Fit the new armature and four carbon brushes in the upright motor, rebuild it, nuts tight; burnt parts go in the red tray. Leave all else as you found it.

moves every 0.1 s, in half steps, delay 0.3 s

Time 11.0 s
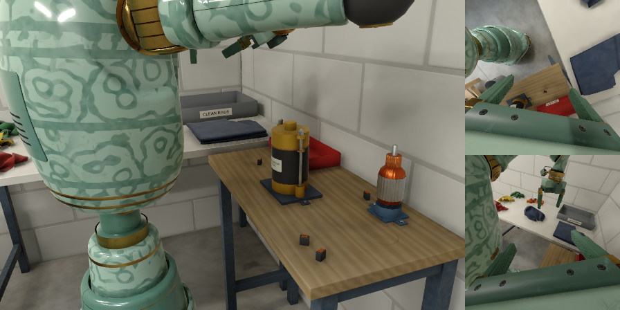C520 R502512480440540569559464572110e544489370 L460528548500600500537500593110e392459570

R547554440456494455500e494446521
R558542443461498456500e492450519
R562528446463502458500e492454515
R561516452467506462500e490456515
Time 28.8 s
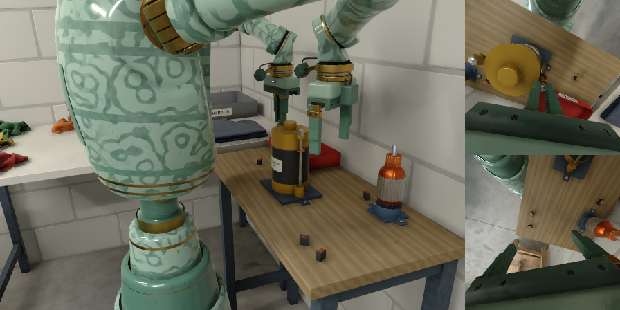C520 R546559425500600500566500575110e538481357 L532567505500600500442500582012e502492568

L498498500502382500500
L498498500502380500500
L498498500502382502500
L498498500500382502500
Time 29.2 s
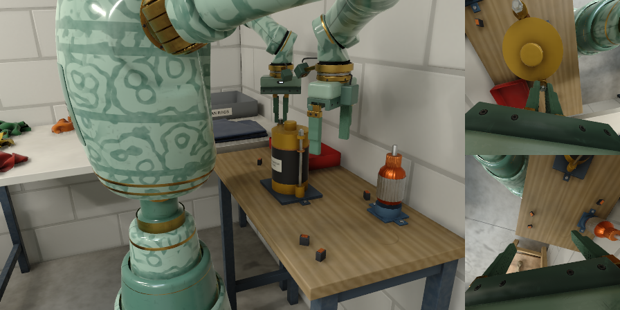C520 R546559425500600500566500575110e538481357 L532567505500600500400500507012e503485566

L498498500500382502500e503462477
L498500500502382502500
L498500500502386500500
L498498500502398500500
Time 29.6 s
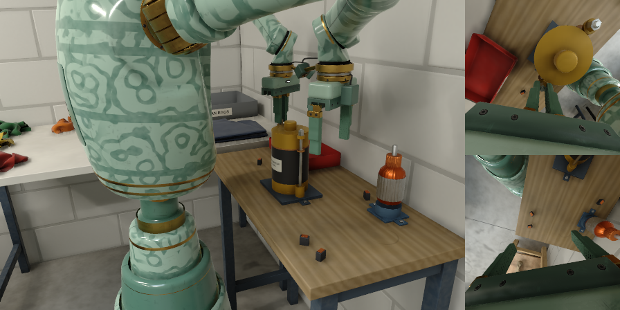C520 R546559425500600500566500575110e538481357 L532567505500600500432500426012e504478563

L498498500500418500500
L498500500500452500500
hold
hold
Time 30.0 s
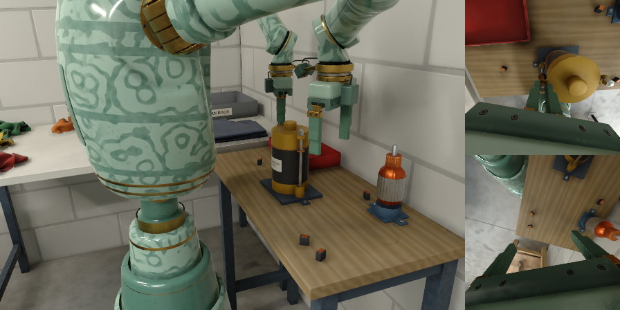C520 R546559425500600500566500575110e538481357 L532567505500600500510500400012e504470557

hold
L498500500500534500511
L498500500500570500500
L498500500500596500500
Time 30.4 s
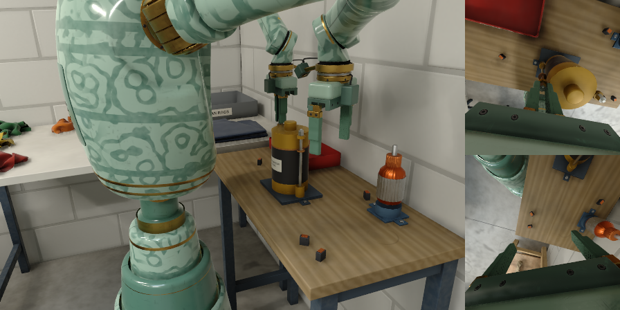C520 R546559425500600500566500575110e538481357 L532567505500600500530500405012e504468556

L500498500500610500500
L500498500500616500500
L500500500498618500500
L500500500498620500500
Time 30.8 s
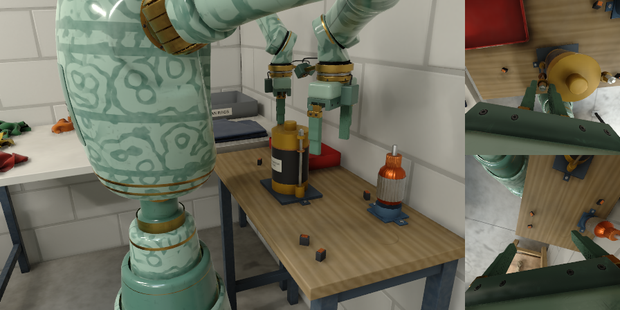C520 R546559425500600500566500575110e538481357 L532567505500600500486500401023e504472559

L500500500500620500500
L500500500500618498500
L500498498498618498500
L498498498498620500500
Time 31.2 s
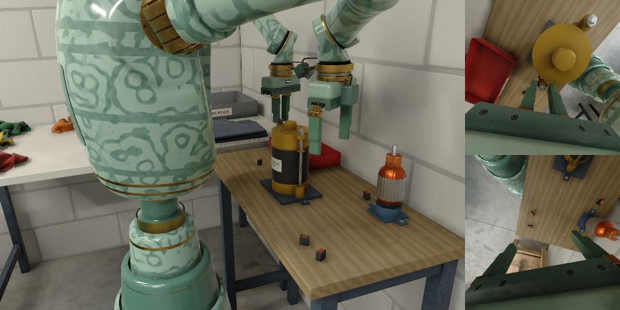C520 R546559425500600500566500575110e538481357 L532567505500600500414500449023e503481564

L498500500500620500500
L500500500500618498500e498524504
L500500500498618498500
L498500500498620500500
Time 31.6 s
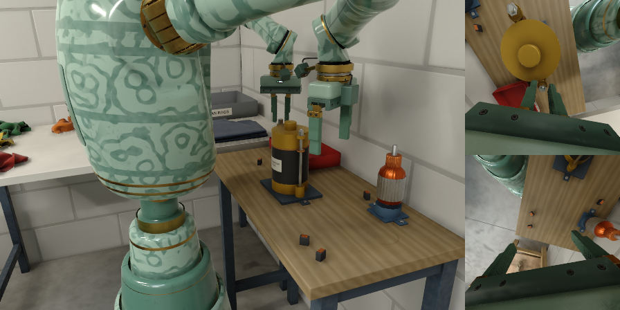C520 R546559425500600500566500575110e538481357 L532567505500600500406500535023e503488567

L498500500500620500500
L500500500500618498500
L500500500498614500500
L498500500498602500500
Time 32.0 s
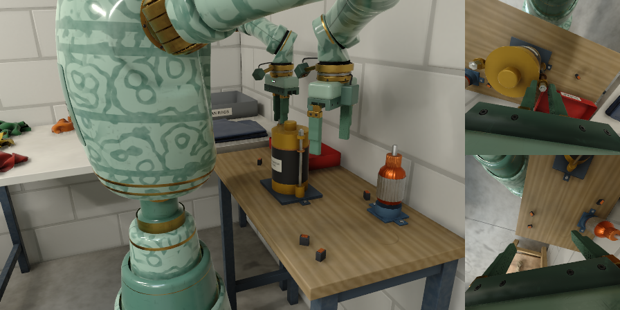C520 R546559425500600500566500575110e538481357 L532567505500600500469500595023e502494569

L498500500500582500477
L500498498500544500500
L500498498500504500500
L500498498500464498500
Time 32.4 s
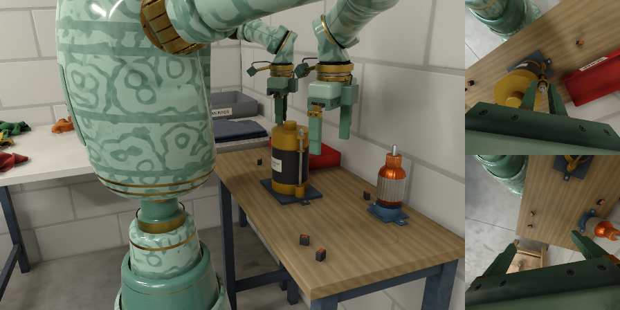C520 R546559425500600500566500575110e538481357 L532567506500600500550500587023e501500570

L500498498500432500500
L500498498500406500500
L500498498500390500500
L500498500502384500500
